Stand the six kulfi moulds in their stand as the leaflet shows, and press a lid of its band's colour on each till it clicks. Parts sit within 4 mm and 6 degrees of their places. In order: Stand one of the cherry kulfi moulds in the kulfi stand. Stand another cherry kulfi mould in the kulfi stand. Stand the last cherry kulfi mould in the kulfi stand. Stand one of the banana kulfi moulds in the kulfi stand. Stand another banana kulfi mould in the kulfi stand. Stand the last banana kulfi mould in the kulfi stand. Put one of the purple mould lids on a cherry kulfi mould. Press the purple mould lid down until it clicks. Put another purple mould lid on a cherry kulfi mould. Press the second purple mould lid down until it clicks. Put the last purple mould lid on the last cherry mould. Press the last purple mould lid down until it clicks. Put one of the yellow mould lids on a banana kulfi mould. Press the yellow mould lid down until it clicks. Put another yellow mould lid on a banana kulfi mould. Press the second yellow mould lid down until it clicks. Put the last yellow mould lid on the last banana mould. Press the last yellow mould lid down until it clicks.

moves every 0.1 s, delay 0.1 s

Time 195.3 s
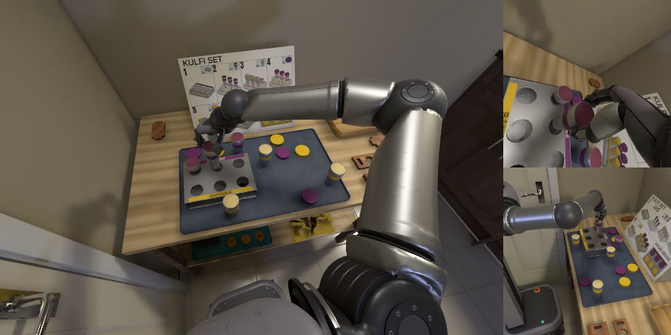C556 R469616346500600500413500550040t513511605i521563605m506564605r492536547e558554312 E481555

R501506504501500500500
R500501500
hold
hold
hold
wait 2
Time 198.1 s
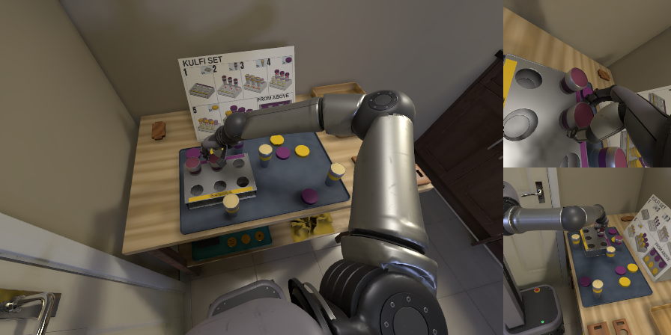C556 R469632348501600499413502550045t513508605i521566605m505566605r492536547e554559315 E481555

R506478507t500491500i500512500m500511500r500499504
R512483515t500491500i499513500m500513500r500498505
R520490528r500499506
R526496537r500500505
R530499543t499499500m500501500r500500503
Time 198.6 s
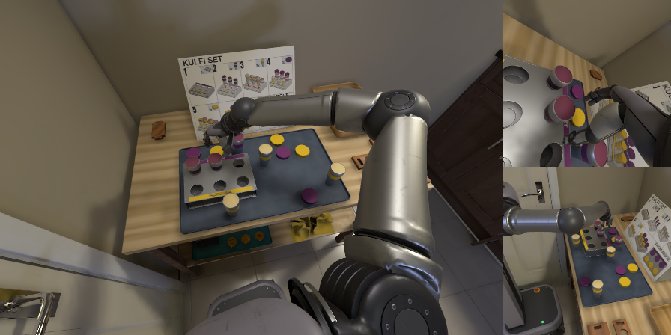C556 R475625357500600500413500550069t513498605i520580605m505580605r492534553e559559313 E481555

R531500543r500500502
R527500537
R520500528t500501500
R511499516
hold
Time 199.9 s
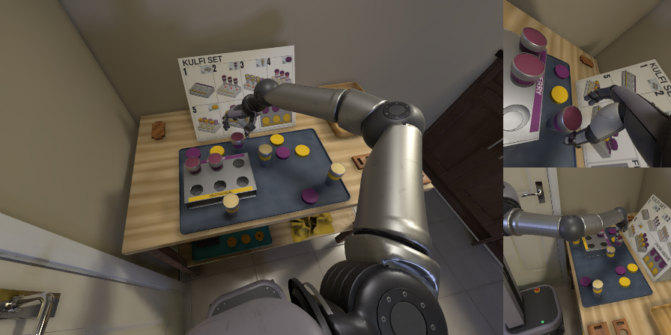C556 R486627372500600500413500549063t513501605i520577605m505577605r492534555e560566314 E481555

R499520499t500504500i500495500m500495500
R499512499t500504500i500495500m500495500
Rt500504500i500495500m500495500
Rt500504500i500495500m500495500
Rt500504500i500495500m500495500
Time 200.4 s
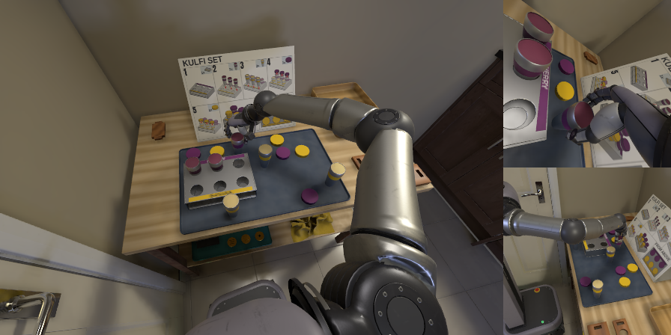C556 R486634372500600500413500550050t513507605i520569605m505570605r492534555e559568314 E481555

Rt500504500i500495500m500495500
Rt500504500i500495500m500495500
Rt500499500i500501500m500495500
Rt500504500i500498500m500498500
Rt501515498i499494499m500495498r500500498
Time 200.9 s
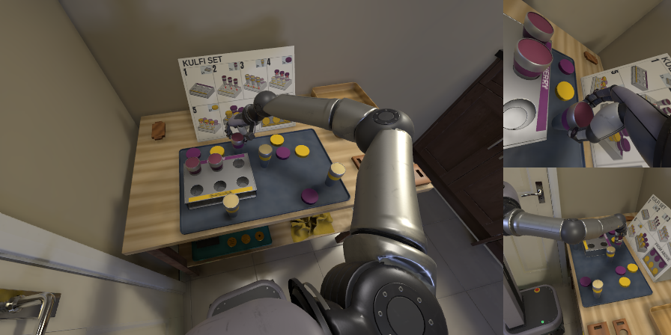C556 R486634372500600500413500550043t513508605i520565605m505564606r492534555e559568314 E481555

Rt501525495i499488498m500490496
Rt502526494i499487497m500488496r500500497
Rt501521496i499489498m500490497
Rt501516498i499491499m500492498r500500498
R500497498r500500498
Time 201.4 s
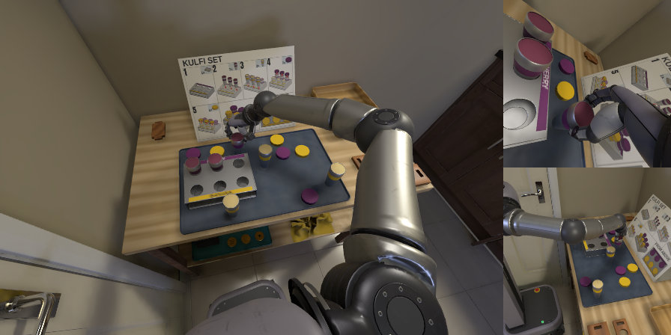C556 R486634372500600500413500550040t513511605i520564605m506563605r492534552e559568314 E481555

R500486498t501517497r500500498
R500473498r500500498
R499458495
R500452489t501519497i499491498r500501498
R501457478t502521496i499489498m499490497e517483490
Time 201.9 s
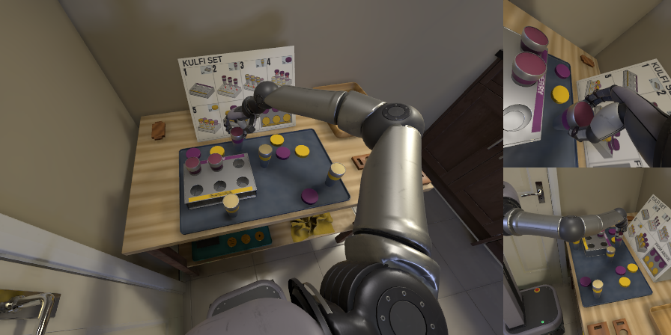C556 R486620370500600500413500550040t513511604i520564605m506563605r492535549e561562313 E481555

R502468468t502524495i499488498m499489497r500501498e522487487
R502482459t502525494m499488496
R502493455r500501499
R502503461
R501509472
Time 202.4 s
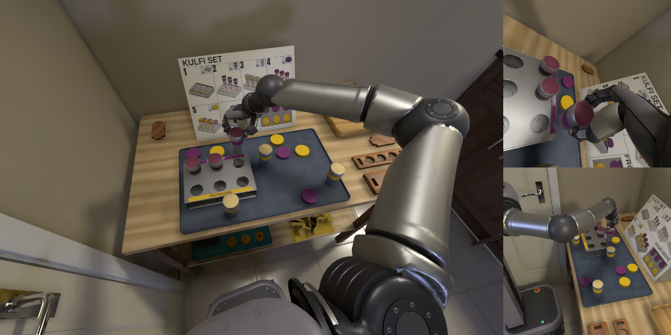C556 R487615354500600501413500550039t513512604i520564605m505563605r492536547e571558307 E481555

R500509485
hold
hold
hold
hold
Rt502524495i498487497
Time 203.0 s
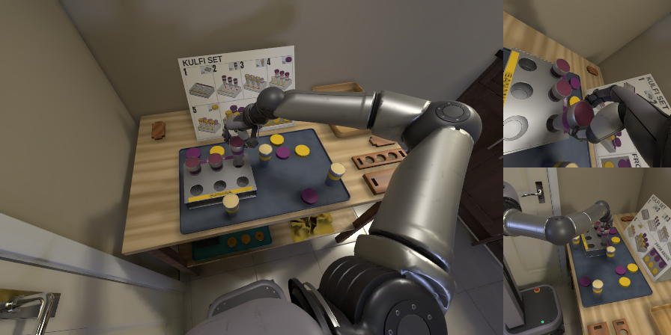C556 R488617352500600500413500550039t513512604i520564605m505563605r492536547e572558306 E481555

hold
hold
R499511501498500500500
R499524502496500501500
R499535502
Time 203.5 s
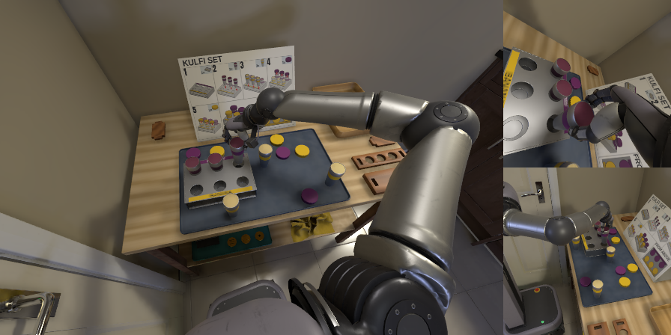C556 R487621352499600498413501550039t513511604i519564605m504563605r492536547e571559307 E481555

R499536500
R500529499
R500521498
Rm501489497
R499504499
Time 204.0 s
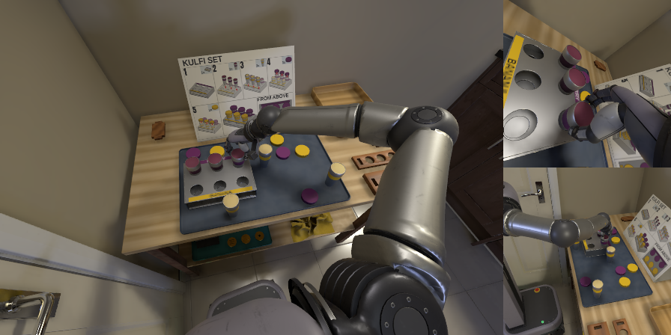C556 R487633352499600496413501550039t513511604i519564605m505563605r492536547e569563309 E481555

hold
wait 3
Rt500513498i500494499m500494499
R499498499t501500500i500499500m500499500
R499497499t500498500i500501500m500501500
R500494499t500498500i499503500m500503500e502501499
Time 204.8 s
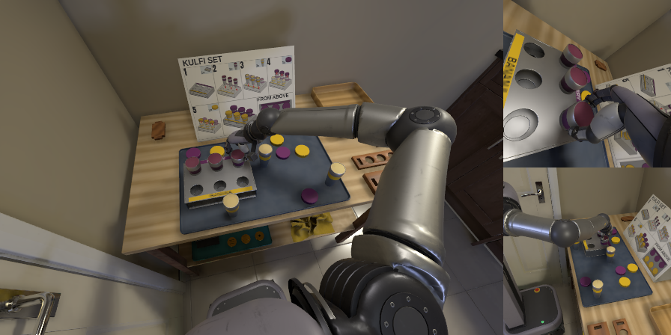C556 R487633352499600496413501550043t513509604i520565605m506564605r492536547e569563309 E481555

R501484499502500500500t500498500i500504500m500504500e506497496
R503475498504500499500t500494500i500508500m500508500r500499502e510494493
R511473496t500489500i500513500m500514500r500499504
R523478494t500491500i500510500r500499504
R539487492t500495500r500499505
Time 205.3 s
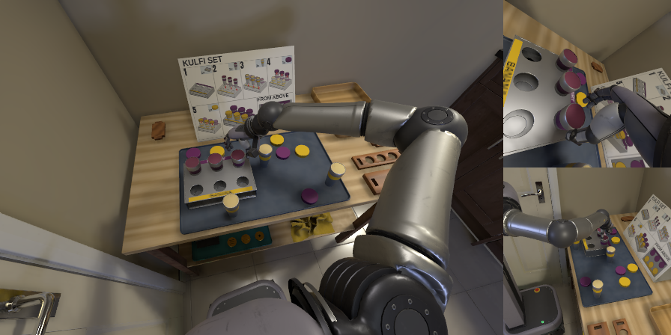C556 R490625352500600500413500550063t513501605i520577605m506576606r492535550e575561306 E481555

R552493490t500499500r500499504
R560498489r500499504
R563500488t500501500
R563500488
R563500488
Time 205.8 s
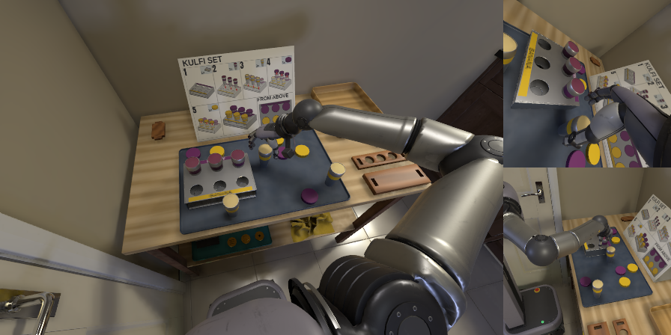C556 R514623348499600500413499550069t513498605i520579605m506580605r492533555e593568289 E481555

R563501488
R563501488
R564500489
R564500489
R563501489
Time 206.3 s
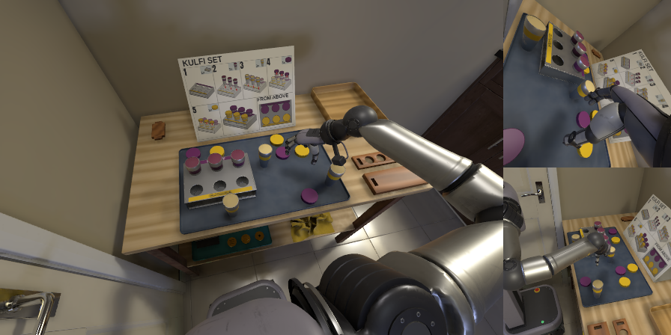C556 R542623344499600500413499550068t513499605i520579605m506580605r492534556e602580269 E481555

R561502489e505516469
R552504491e503511476
R539507493e502506483
R522506496
hold
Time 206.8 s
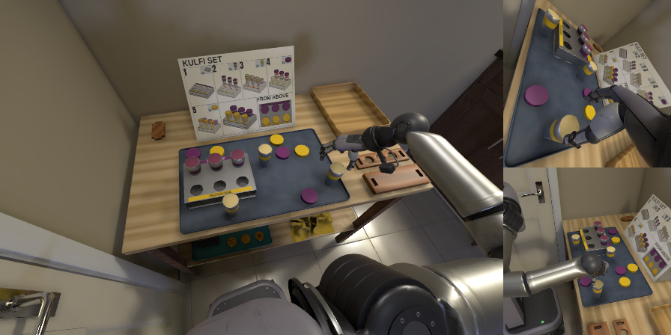C556 R565625340499600500413499550068t513499605i520579605m506580605r492534556e604585259 E481555

R502500500
hold
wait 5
R499500501
hold
hold
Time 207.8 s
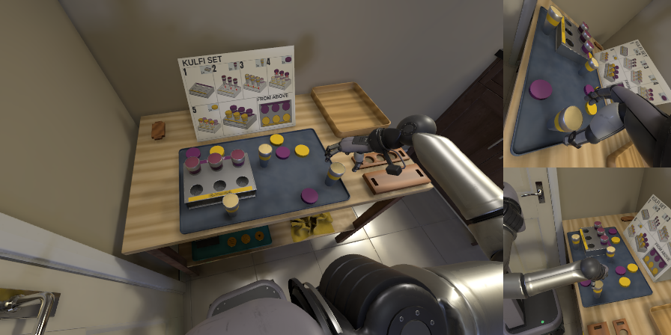C556 R567626340500600500413500550068t513499605i520579605m506580605r492534556e604585259 E481555

hold
R498509501t500504500i500496500m500496500
R498518502i500495500m500495500
R498522501t500504500i500495500m500495500
R499519500t500504500i500495500m500495500
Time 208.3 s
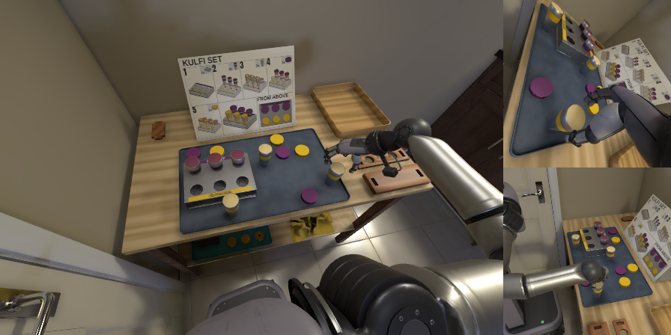C556 R566631340500600500413500549060t513503605i520575605m506576605r492534556e604585259 E481555

R499512500t500504500i500495500m500495500
Rt500504500i500495500m500495500
Rt500504500i500495500m500495500
Rt500504500i500495500m500495500
Rt500504500i500495500m500495500
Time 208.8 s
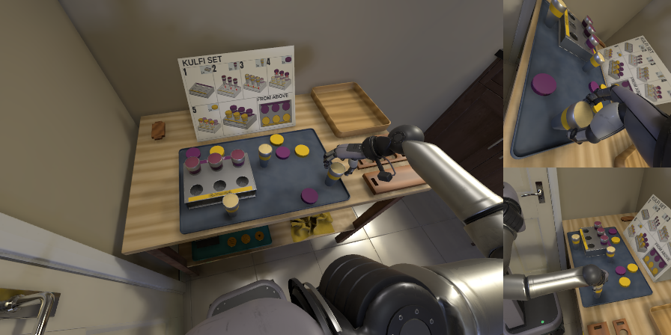C556 R566634341500600500413500549046t513508605i519567605m506568605r492534556e604585260 E481555

R499499499t500504500i500495500m500495500
Rt500499500i501500500m500495500
Ri500501500m500495500
Rt500506499i500497499m500498499
Rt501518498i499492499m500495498r500500498
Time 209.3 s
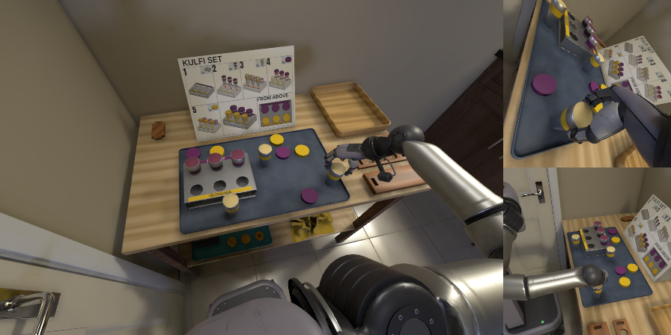C556 R566634340500600500413500550043t513508605i520565605m506563606r492534556e604585259 E481555

Rt501526495i499488498m499491497
Rt502526495i499487498m499488497r500500497
Rt502527494i499485497m499486496
R498497500r500500498
R495489500r500500498
R489480499m500488496r500500498
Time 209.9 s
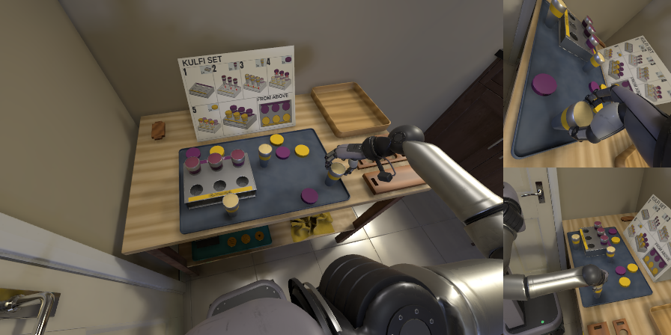C556 R566633340500600500413500550039t513511605i520564605m505562605r492534552e604585259 E481555

R474478497
R459480494r500500498
R445484493
R438485492
R434486492r500501499
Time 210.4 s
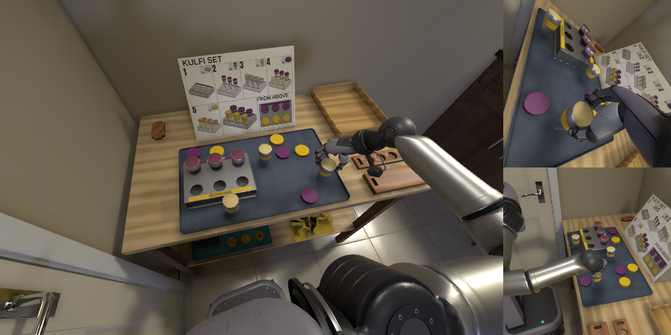C556 R551625338500600500413500550039t513511605i520564605m505562605r492534549e603582263 E481555

R433486492
R433487491
R434487491i498486497r500501499
R434487491
R434487491
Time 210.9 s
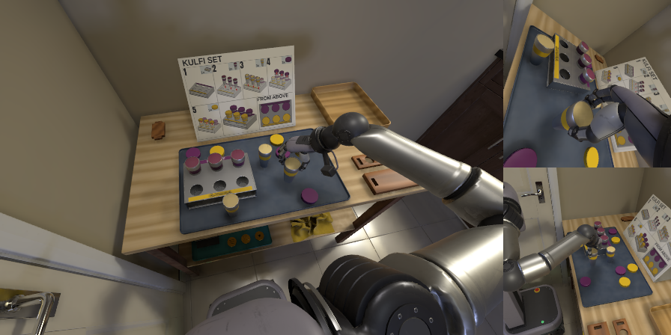C556 R522620335500600500413500550039t513511605i520564605m505562605r492535548e599574279 E481555

R433489491
R432492491
R432496491
R432498491
R433499491
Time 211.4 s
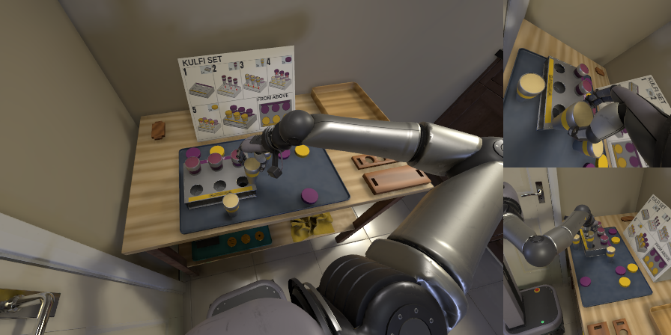C556 R493616331500600500413500549039t513511605i520564605m505562605r492535547e582560300 E481555

R433499491e442482537
R433499491e439487532
R435499491e438492527
R444500492
R456501494
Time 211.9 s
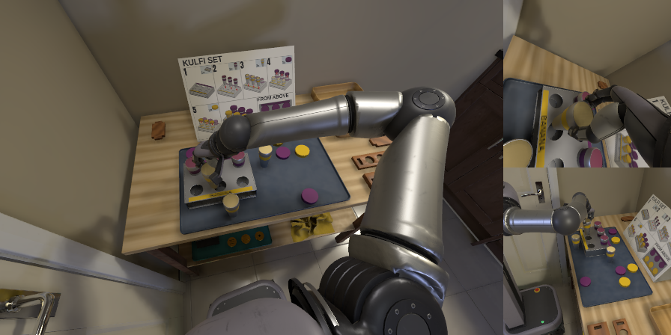C556 R465617326501600500413501549039t513511605i520564605m505562605r492535547e556554313 E481555

R474501497
hold
hold
R500499499
hold
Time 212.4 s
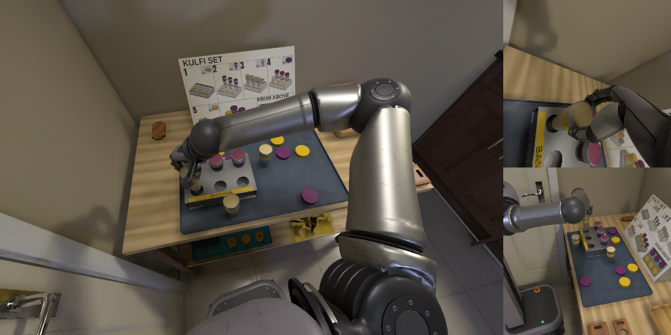C556 R456618325500600500413500550039t513511605i520564605m505562605r492535547e549554315 E481555

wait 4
R500499499
hold
hold
R500511500498500500500
R499524501496500501500
R499534501
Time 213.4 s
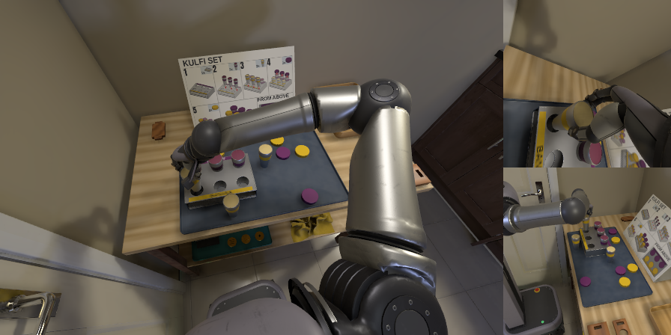C556 R456621326500600498413501550039t513511605i520564605m505562605r492535547e549556315 E481555

R499535501
R500529499e496518504
R500521498
R500511499
hold
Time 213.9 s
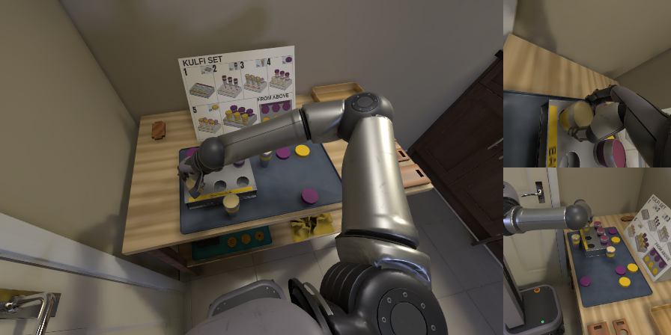C556 R456633326499600496413501549039t513511605i520564605m505562605r492535547e547562317 E481555

R499500499
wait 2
Rt501514498i499493499m500494498
R499498499t500501500i500499500m500499500
R499497499t500499500i500501500m500501500
R500494499t500498500i500503500m500503500
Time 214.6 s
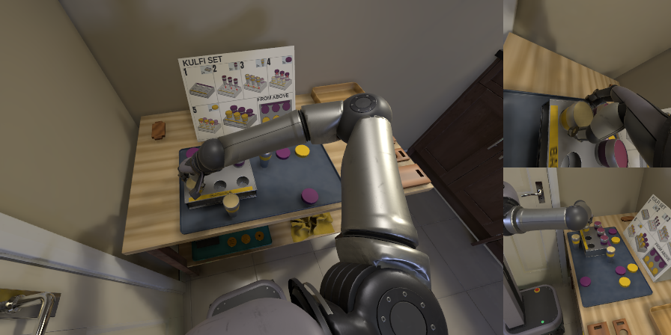C556 R456633326499600496413501550042t513509605i520564605m505563605r492535547e547562317 E481555

R501485499502500499500t500497500i500504500m500504500
R503476497504500499500t500494500i500508500m500509500r500499502
R510474493504498499500t500489500i500513500m500515500r500499504
R519478488502496500500t500492500r500498505
R533487482501494500500r500499505
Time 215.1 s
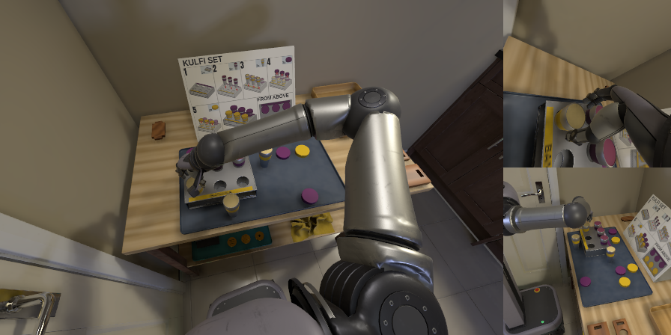C556 R458625325500600500413500549064t512500605i520577606m505576606r492534550e552557315 E481555

R545494476500492500500r500500504
R552499472500491499500t500501500e555508478
R552502472500491499500t500501500e557511473
R544506476500492499500
R532509481499494500500
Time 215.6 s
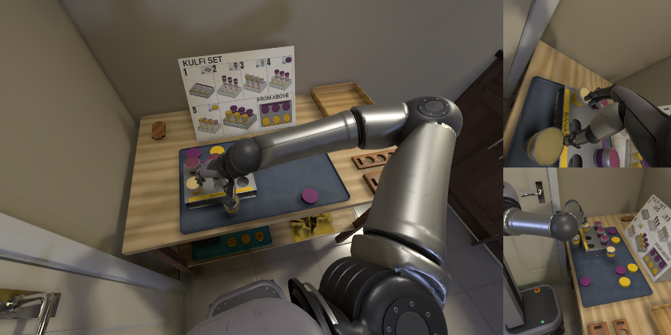C556 R478624315500600501407499538069t512499605i520580605m505580605r492534555e574560306 E481555

R518507488
hold
hold
hold
hold
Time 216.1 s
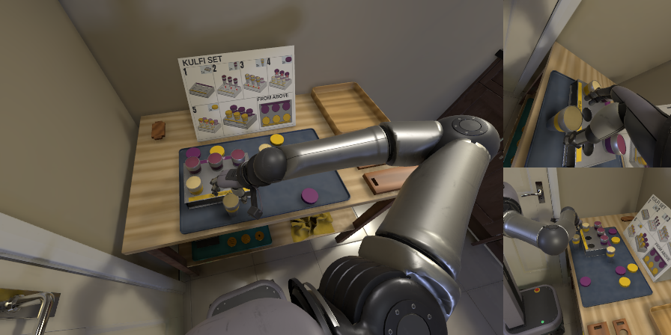C556 R485625311499600500406500534069t512499605i520580605m505580605r492534555e579561302 E481555

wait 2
R499509500t500504500i500495500m500495500
R498518500
R498523499t500504500i500495500m500495500
R499520499t500504500i500495500m500495500
R500512499t500504500i500495500m501495500
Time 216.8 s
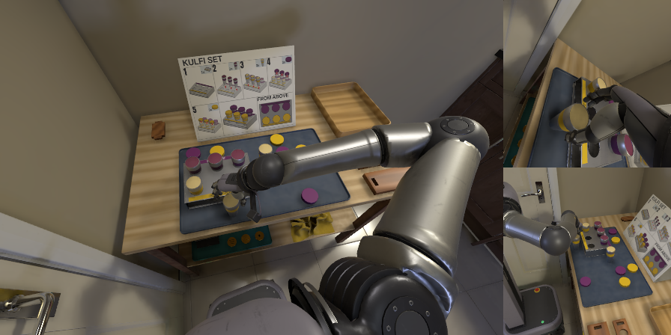C556 R485632311500600500406500534057t513504605i520573605m505574605r492534555e578564304 E481555

Rt500504500i500495500m501495500
R499501499t500504500i500495500m500495500
Rt500504500i500495500m500495500
Rt500504500i500495500m500495500
Rt500504500i500495500m500495500
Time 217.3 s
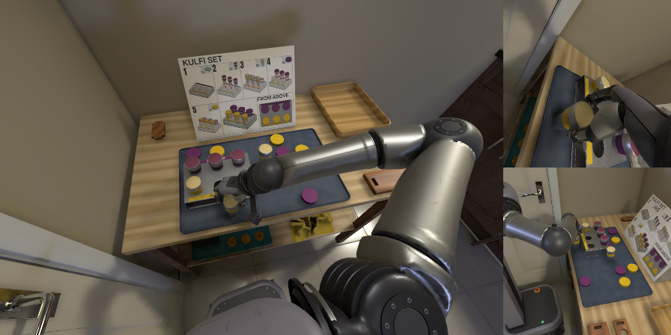C556 R485634311499600500406500534044t513509605i520566605m505566605r492534555e577564304 E481555

Rt500499500i501500500m500495500
Rt500505499i500498499m500498499
Rt501516498i499493499m500494498r500500498
Rt502526495i499489498m499490497
Rt502526495i499488498m499488497r500500497
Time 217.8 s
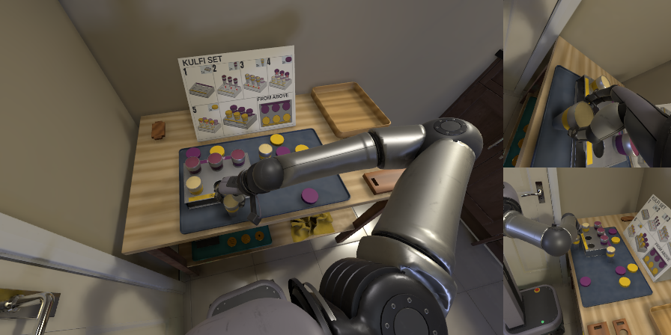C556 R485634311499600500406500534041t513511604i520564605m505564605r492534554e577564304 E481555

Rt502527494i499486497m500486496
Rr500500498
Rr500500498
Rr500500498
R499499500
Rr500500498
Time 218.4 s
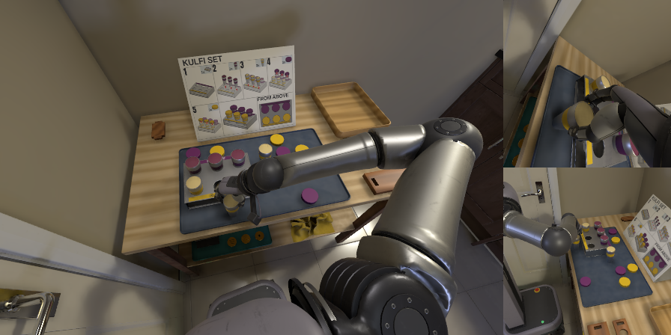C556 R485634311500600500406500534040t513511605i520564605m506564605r492534550e577564304 E481555

hold
R499499500
Rr500501499
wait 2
R499486499
R498473500r500501499
R497459503501501500500
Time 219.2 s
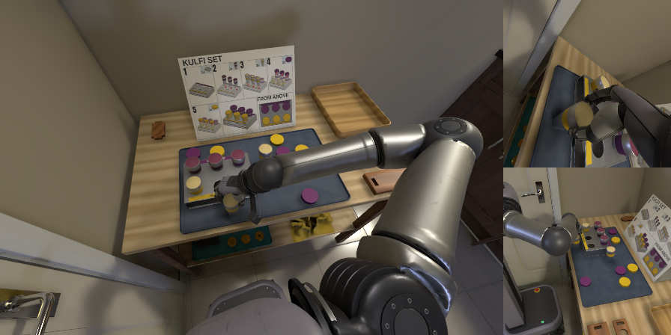C556 R484631311499600500406500534040t513511605i520564605m506564605r492535548e578562303 E481555

R495453507501502499500
R489458517500505499500
R483469526500507500500e486484507
R478484535500510500500e477490514
R477494539500511500500e474494516
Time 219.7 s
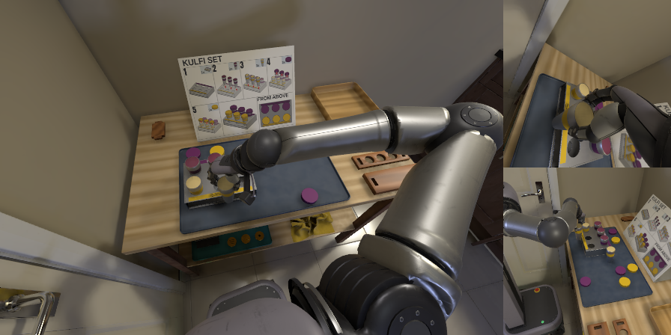C556 R480615318500600500408500540040t513511605i520564605m506564605r492536547e574555305 E481555

R481504533500509500500
R486509522500506500500
R493509511
hold
hold
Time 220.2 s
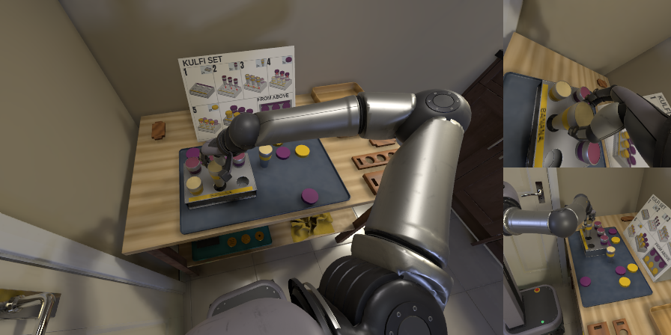C556 R474617329500600500413500549040t513511605i520564605m506564605r492536547e567555309 E481555

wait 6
R499499498
hold
hold
hold
R498512499
R497524499499500499500
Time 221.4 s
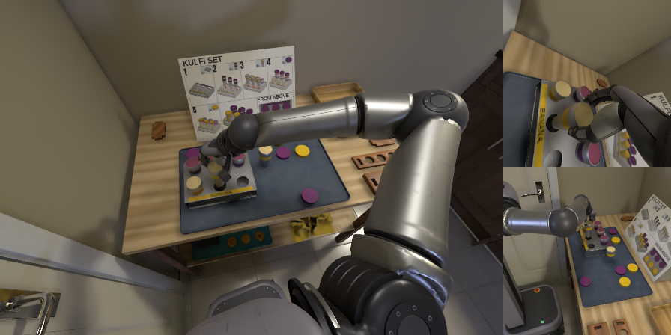C556 R474617329500600500413500549040t513511605i520564605m506564605r492536547e566555309 E481555

R497535499
R498535500
R499530499
R499521499
R499511499
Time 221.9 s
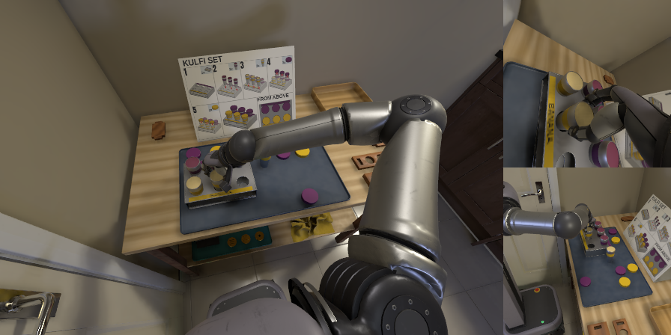C556 R473631329501600499413501549040t513511605i520564605m506564605r492536547e563560312 E481555

hold
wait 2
Rt501521496i499490498m499490497
R499499499t500507499i500497499m500496499
R499498499t500499500i500501500m500501500
R500495500t500498500i500502500m500502500
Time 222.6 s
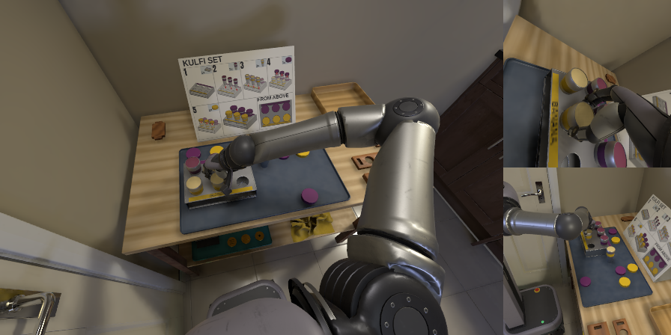C556 R473633329501600499413501549042t513510604i521564605m506565605r492536547e563561312 E481555

R501486500501500501500t500497500i500503500m500503500
R504477502t500497500i500504500m500504500e510495494
R512476508t500491500i500511501m500512500r500499504
R522481516t500490500i499512501m500512500r500498505
R534489526t500493500i499509500r500498505
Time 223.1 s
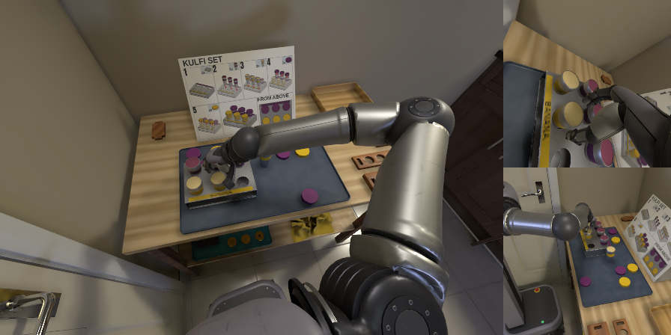C556 R477626332500600500413500549063t513501605i521576606m506576605r492535550e568559309 E481555

R543494533r500499505
R549497537
R550499538t500501500
R550501538e523514484
R548502537
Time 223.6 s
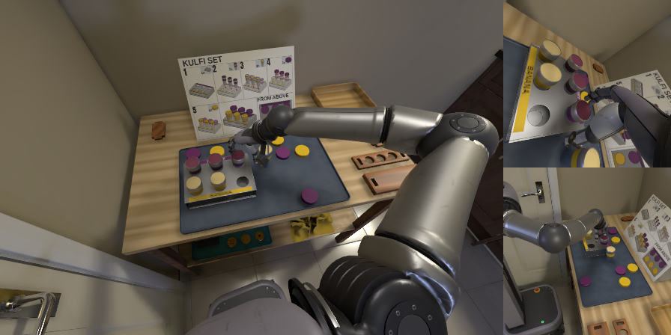C556 R497624348500600500413500549068t512499605i520580605m506579605r492534555e580562302 E481555

R542503531
R532503524501500500500
R518502514
R508501506
hold
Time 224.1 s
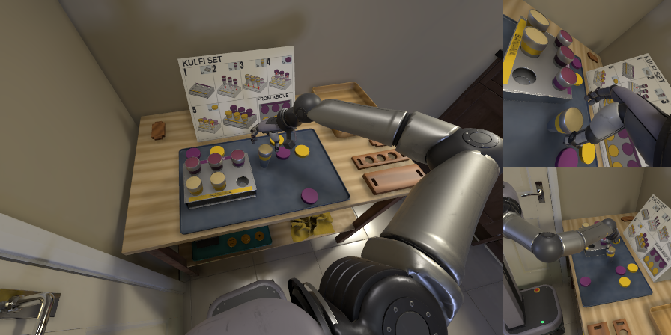C556 R510626358499600500413499549068t513499605i520580605m506579605r492534555e584565299 E481555

hold
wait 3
R498509500t500504500i500495500m500495500
R498518501
R498523501t500504500i500495500m500495500
R499519501t500504500i500495500m500495500
